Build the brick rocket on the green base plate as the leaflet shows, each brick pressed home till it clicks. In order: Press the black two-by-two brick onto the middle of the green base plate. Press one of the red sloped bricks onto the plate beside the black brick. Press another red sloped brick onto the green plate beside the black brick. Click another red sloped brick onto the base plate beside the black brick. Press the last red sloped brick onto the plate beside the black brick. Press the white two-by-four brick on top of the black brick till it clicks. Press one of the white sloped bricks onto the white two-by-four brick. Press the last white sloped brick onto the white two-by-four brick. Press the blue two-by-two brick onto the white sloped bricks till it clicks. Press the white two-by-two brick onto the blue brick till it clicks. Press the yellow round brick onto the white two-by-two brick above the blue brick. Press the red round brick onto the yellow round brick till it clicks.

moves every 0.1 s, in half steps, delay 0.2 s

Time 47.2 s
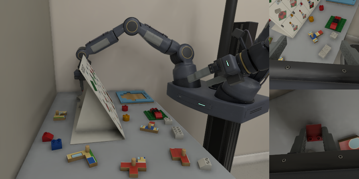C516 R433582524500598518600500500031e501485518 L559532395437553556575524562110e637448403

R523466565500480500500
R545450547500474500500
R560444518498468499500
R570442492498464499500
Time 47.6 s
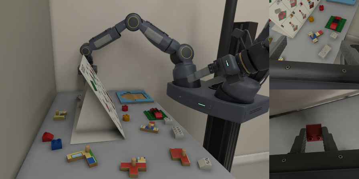C516 R436577535498598517599500511031e503480524 L559532395437553556575524562110e637448403

R575446475498464499500
R575452461498464499500e565436521
R573458454497464501500
R571464451497464501500
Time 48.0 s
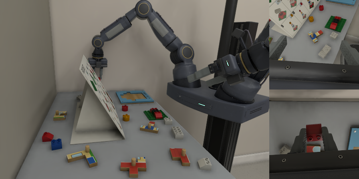C516 R453564531493599514591501541031e520459530 L559532395437553556575524562110e637448402

R571468445498464499500
R569474441498466499500
R567478440498464499500
R565480439497464501500
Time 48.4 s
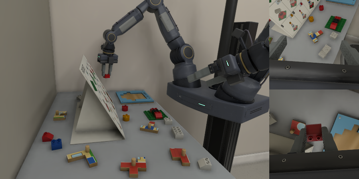C516 R468557519489599510577502564031e533450533 L559532395437553556575524562110e637448402

R562484440499464502500
R562488440500464500500
R560492441502464501500
R558494441502464501500
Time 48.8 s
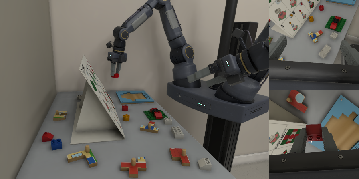C516 R480554507486599506559503581031e540446535 L559532395437553556575524562110e637448402

R557496438502464501500
R554498439502464501500
R554502439502464501500
R553506441500464500500
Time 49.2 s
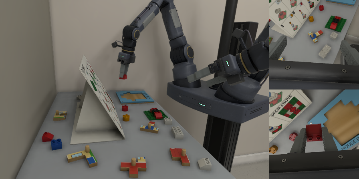C516 R492553494483599504534502594031e544445535 L559532395437553556575524562110e637448402

R554510439500464500500
R554514439503464499500
R553516436502464501500
R554522434500466500500
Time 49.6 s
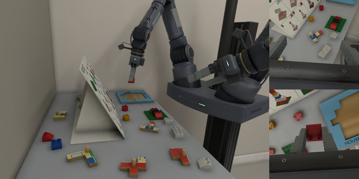C516 R504554480482598500507501600031e544444531 L559532395437553556575524562110e637448402

R559532428500468500500
R555542428500476500500
R551554431500484500500
R545564444498492499500
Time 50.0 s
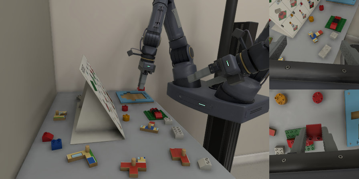C516 R516561465482598497482500598031e541445520 L559532395437553556575524562110e637448402

R533568460498496499500
R519564478e488532429
R509556491
R503542499
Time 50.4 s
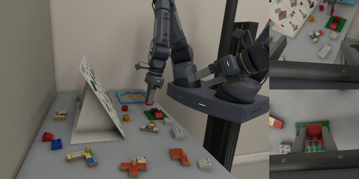C516 R524575453483598496476500597031e539451501 L559533395437553556575524562110e637448402

R499526502
R499514502
hold
hold
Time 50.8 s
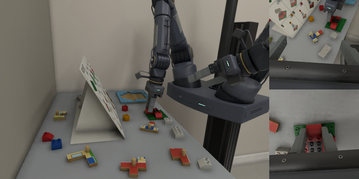C516 R525584453483598496476500597031e538456490 L559532395437553556575524562110e637448403

R501498503
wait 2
R504502502
R507504503
R505504502
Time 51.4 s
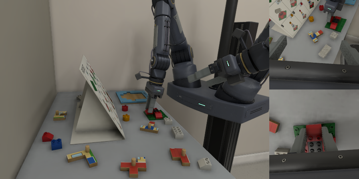C516 R525584453483598496476500597031e538456490 L559532395437553556575524562110e637448402

R503504503
R501504503501502498500
hold
R501502503500500500500
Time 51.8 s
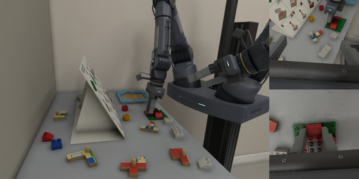C516 R526585453483598496476500597031e538456489 L559532395437553556575524562110e637448402

R501504503
R501510503
R499516502
R499520502
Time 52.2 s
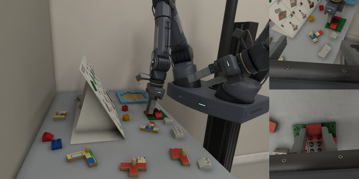C516 R526585453483598496477500597031e538456488 L559532395437553556575524562110e637448402

R499524502
R499524502
R499516502
R499500502 L501498503
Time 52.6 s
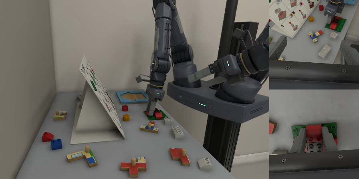C516 R526587453483599497477499597031e538458486 L559533395437553556575524562110e637448402

hold
hold
hold
hold
R502500501500500500525
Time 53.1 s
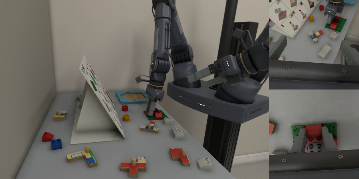C516 R526587453483599496477500597031e538458487 L559533395437553556575524562110e637448402

hold
hold
R499500502
hold
hold
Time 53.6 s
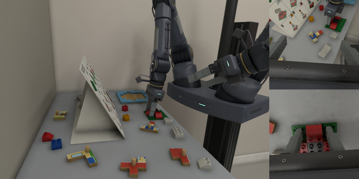C516 R526587452483599496477500597054e538458486 L559533395437553556575524562110e637448402

R501496503
R501486503
R503466503
R506444507
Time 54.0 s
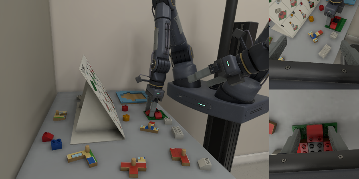C516 R526587453484599497477500597056e538458487 L559533395437553556575524562110e637448402

R511426514
R516414523
R518410528
R520410533
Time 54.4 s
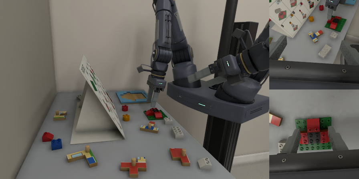C516 R527573455483599496477500597056e539451498 L559533395437553556575524562110e637448402

R518414532
R516428527
R513446519
R509464513
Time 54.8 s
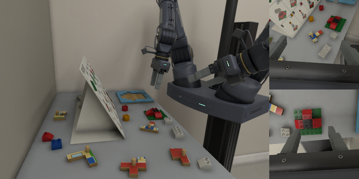C516 R531554461483599496477500597056e546444519 L559533395437553556575524562110e637448402

R506480507
hold
R501498503
hold
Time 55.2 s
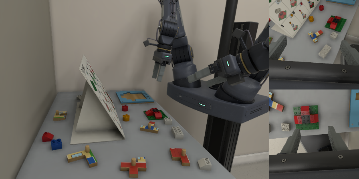C516 R533547463483599496477500597056e550442527 L559533395437553556575524562110e637448402

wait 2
L501498503
R499490502e498492499 L501490503e498490499
R499474502e498476499 L501474503e498476499
R501460503e499462502 L501458503e500462500
R502452501e501458503 L501452503e502458501
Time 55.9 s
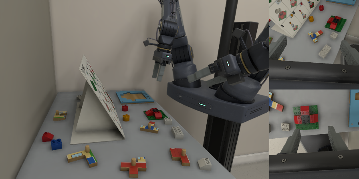C516 R533546463484599497477500597056e550440528 L559531395437553556575524562110e637445403

R502452501e501458503 L501452503e502458501
R502460501e499460497 L502460501e499460497
R501476503e496468494 L502476501e494470493
hold
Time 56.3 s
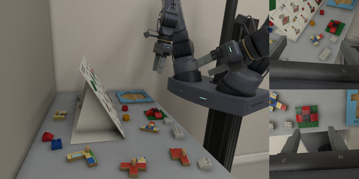C516 R533537463483599496477500597056e550433528 L559522395437553556575524562110e637438403

hold
L501498503
hold
hold
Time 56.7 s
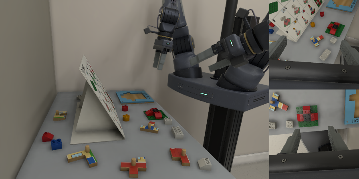C516 R533534463484599496477500597056e549429527 L559519395437553556575523562110e637434402

B502500500
B511498500
B523496500
R496502500500500500500 B536494500
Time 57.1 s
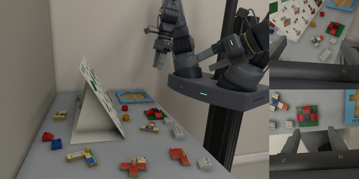C516 R533534463483599496477500597056e548429527 L559519395437553556575524562110e635434402

B545493500
B554491500
B559490500
R499498502 B563490500
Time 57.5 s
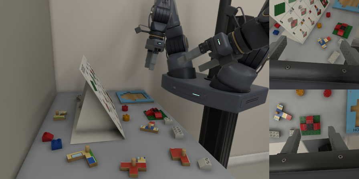C516 R520534457483598496477500597056e536429521 L546519389436553556575524562110e623434396

B561490500
B559491500
B553491500
B543493500
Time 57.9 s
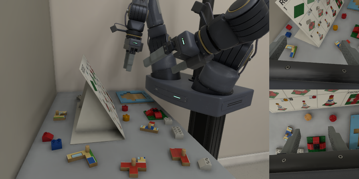C516 R492534444483599496477500597056e506429507 L518519376437553556575524562110e593434382

B533495500
B522497500
B510498500
hold
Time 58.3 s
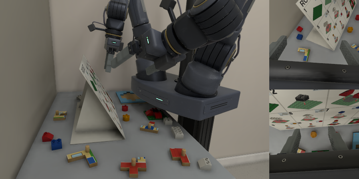C516 R477534437483599496477500597056e494429502 L503519369437553556575524562110e581434377

hold
hold
hold
hold
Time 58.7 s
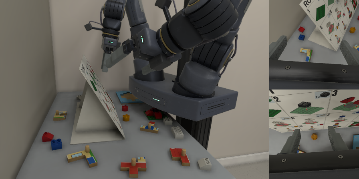C516 R475534437483598496477500597056e492429501 L501519368437553556575524562110e579434376

hold
hold
R497488497
R492476490
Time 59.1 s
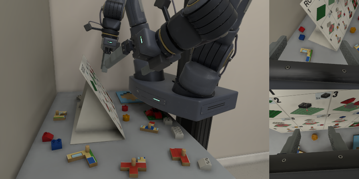C516 R475534436483599496477500597056e491429500 L501519368437553556575524562110e579434375

R485456476499498497500
R479442460500496496500
R473438439497490492500
R470444425494482489500
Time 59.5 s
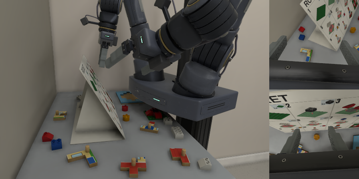C516 R472527432485599496476500597056e491429501 L501519368437553556575524562110e579434375

R469452413492474488500
R473468409491472487500
R474482403493476486500
R471498404496484489500
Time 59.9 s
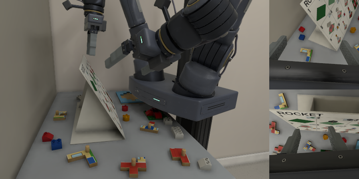C516 R465516414494599490462507592056e487430494 L501519368437553556575524562110e579434375

R471512404501496494500
R473526409505508498500
R474538411508520501500
R474550416509528504500
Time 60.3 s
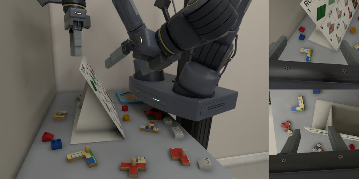C516 R459517393503599490455510589056e478438475 L501519368437553556575524562110e579434375

R475560425509528504500
R473568433510524502500
R475576438506518501500
R476582447502510501500
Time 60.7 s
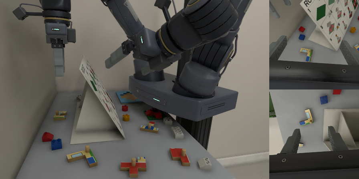C516 R453529374500600498472502596056e476452452 L501519368437553556575524562110e579434376

R474590460
R473594472
R472596489
R471596506
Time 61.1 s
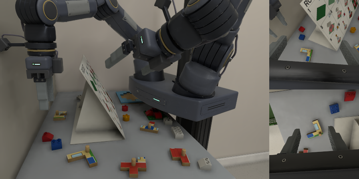C516 R448548363500600500478500598056e475471436 L501519368437553556575524562110e579434376

R469592530
R470584548
R471566564
R472554577e459486541
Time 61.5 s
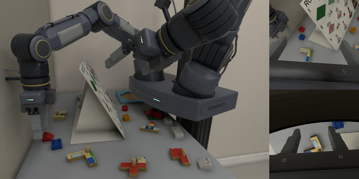C516 R441569366500600500478500598056e471483434 L501519368437553556575524562110e579434376

R476532573
R481520562
R489508543
R495504526
